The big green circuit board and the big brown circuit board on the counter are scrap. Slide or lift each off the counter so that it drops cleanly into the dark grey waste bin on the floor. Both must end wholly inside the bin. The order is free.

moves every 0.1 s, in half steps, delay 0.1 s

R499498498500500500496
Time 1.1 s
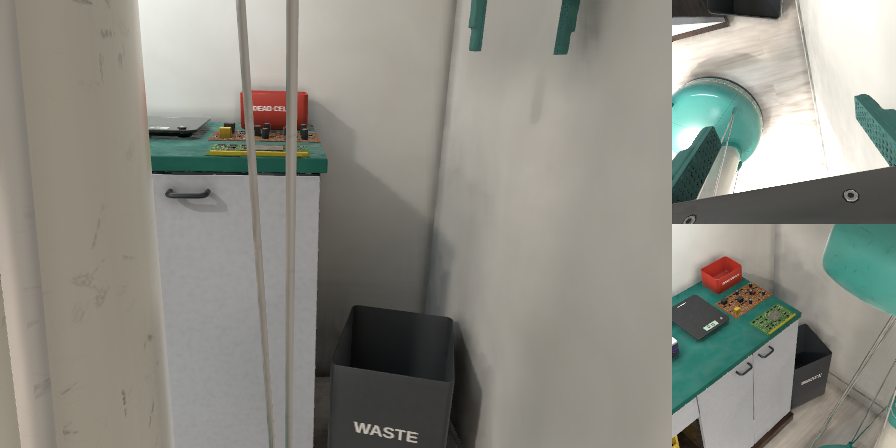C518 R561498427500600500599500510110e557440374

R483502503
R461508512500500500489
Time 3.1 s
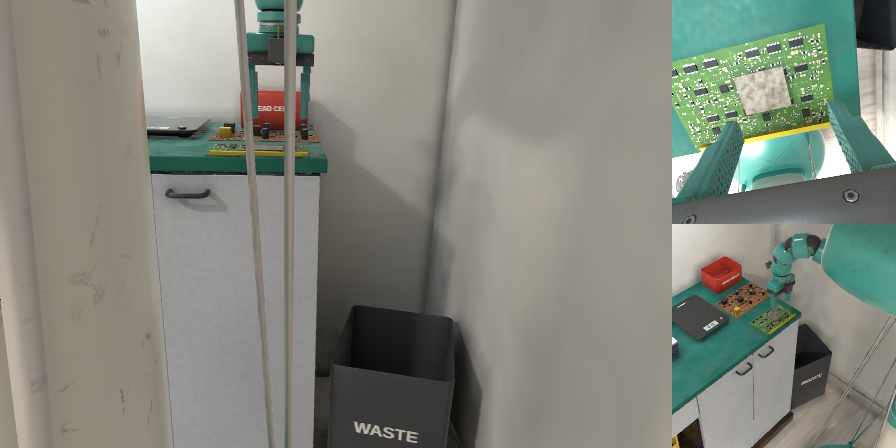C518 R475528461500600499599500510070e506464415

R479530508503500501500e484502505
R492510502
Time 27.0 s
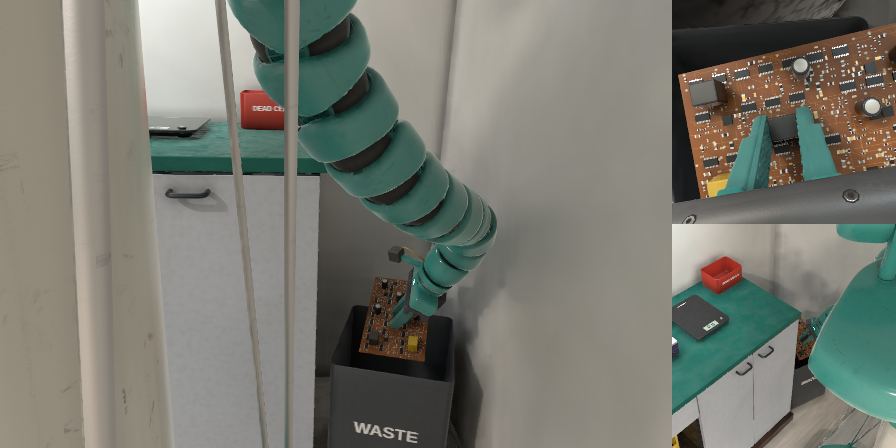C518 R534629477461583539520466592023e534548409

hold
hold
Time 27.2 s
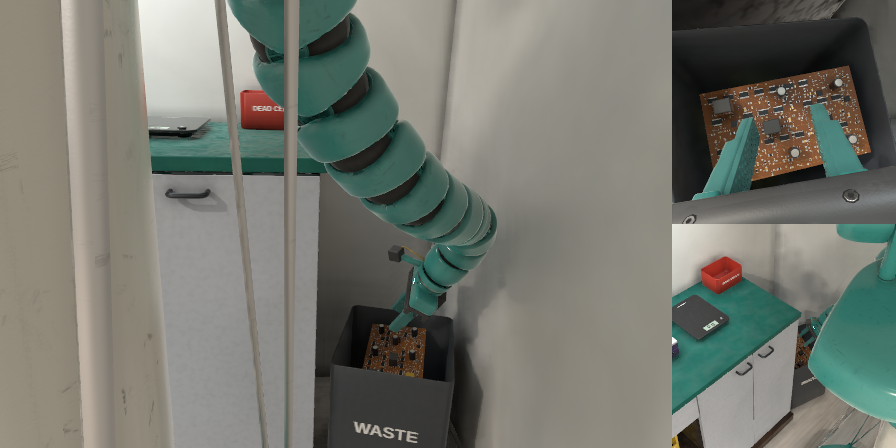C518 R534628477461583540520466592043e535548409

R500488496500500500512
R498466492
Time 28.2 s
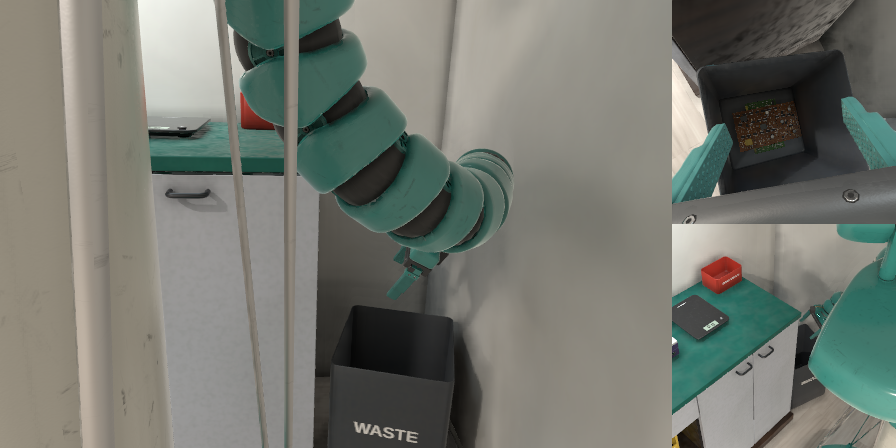C518 R531601471462583540520465592090e540542392

hold
hold
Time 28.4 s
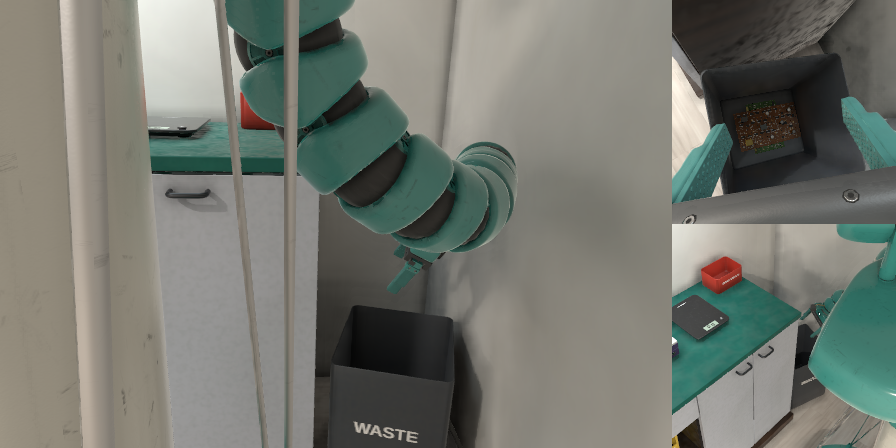C518 R531599470461583540520466592090e541541391

hold
hold
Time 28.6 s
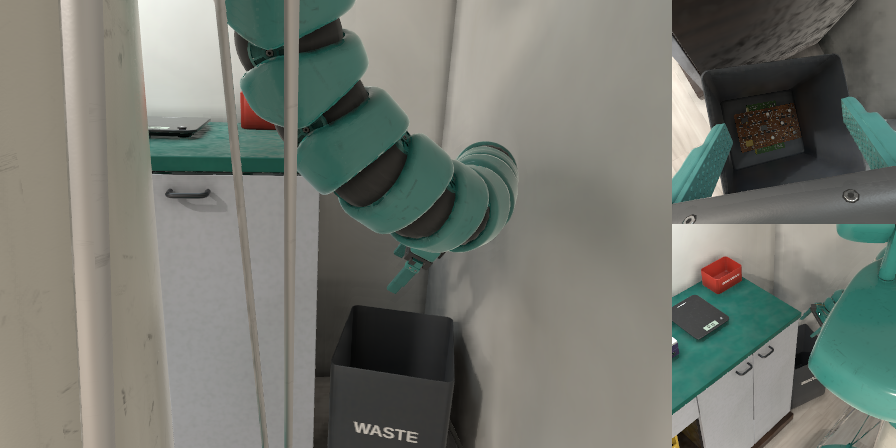C518 R531599470461583540520466592090e541541391

R500498500
hold
R500496500
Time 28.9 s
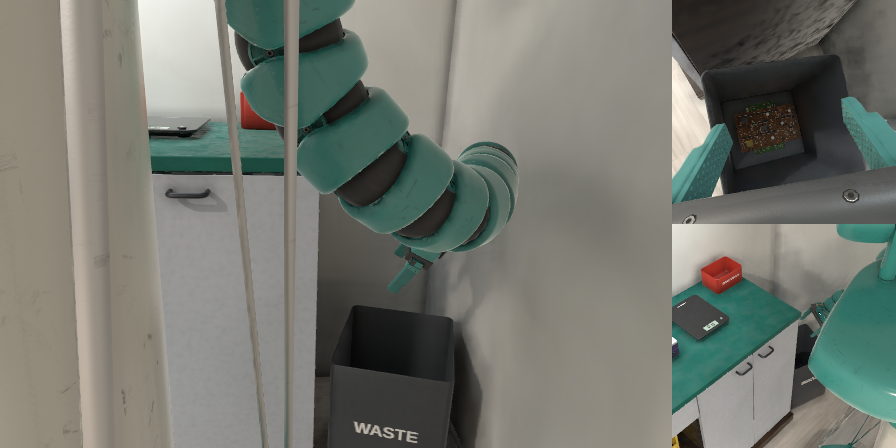C518 R531599470461583540520466592090e541541391

hold
hold
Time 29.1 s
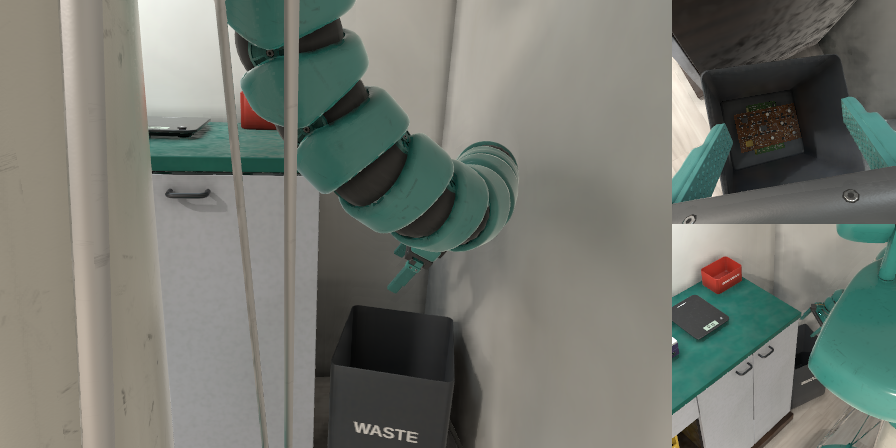C518 R532598470461583540520466592090e541541391

hold
hold
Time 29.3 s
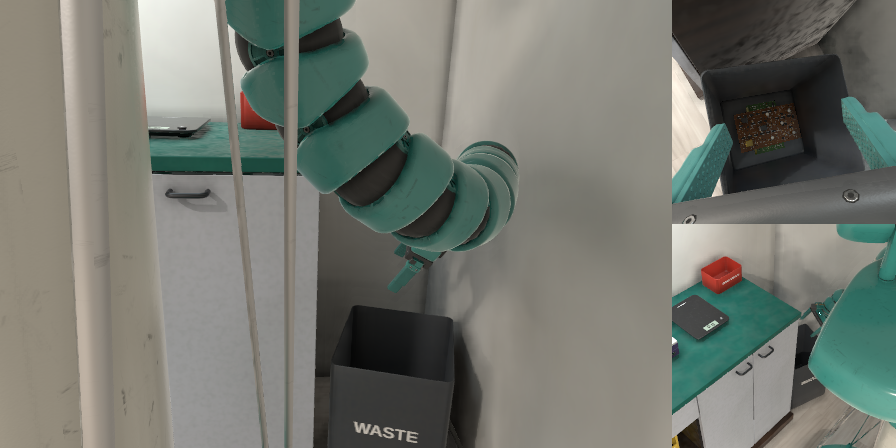C518 R532598470461583540520466592090e541541391

hold
hold
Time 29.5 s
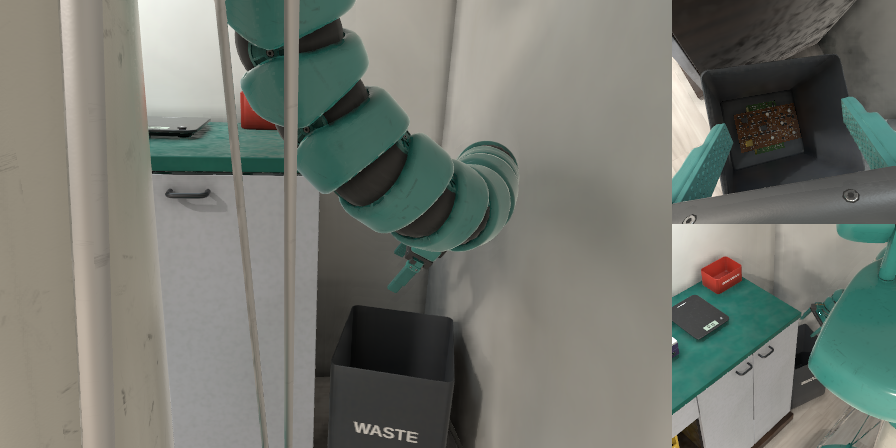C518 R532598470461583540520466592090e541541391

hold
hold
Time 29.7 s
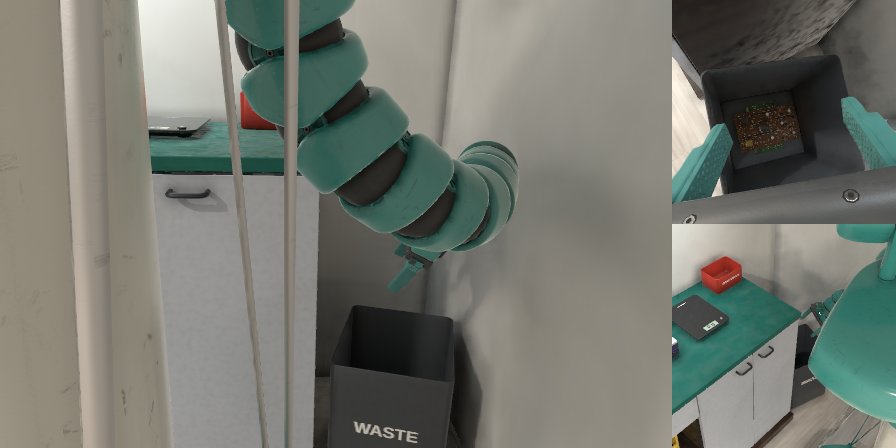C518 R532598470461583540520466592090e541541391

hold
hold
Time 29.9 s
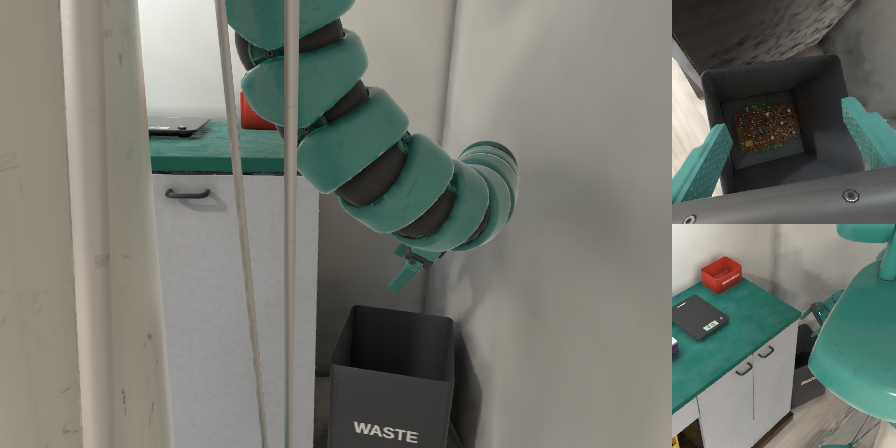C518 R532598470461583540520466592090e541541391

done
